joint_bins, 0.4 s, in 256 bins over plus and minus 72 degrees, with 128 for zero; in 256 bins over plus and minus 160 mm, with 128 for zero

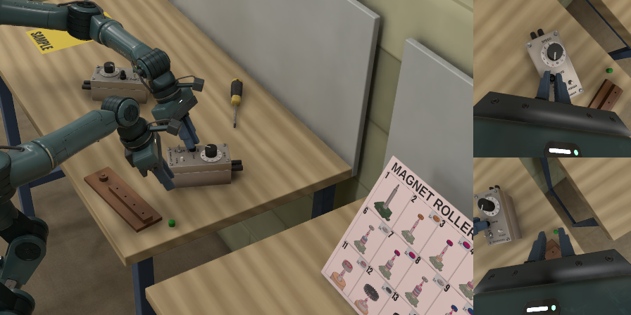R joints 94 46 -94 95 -105 70 46, 580 -218 136, 43 4 -90, 10 -99 0, 25. L joints 79 8 -78 65 -116 69 26, 626 -30 94, 41 -24 -88, -51 -86 0, 10. Torso joints 399. Base. Camera 674 -1520 1247, 3 78 -63, 100 -2 2

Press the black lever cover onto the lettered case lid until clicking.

128 128 128 127 128 128 128 58 126 127 127 126 127 126 127 0 128 128 128 128
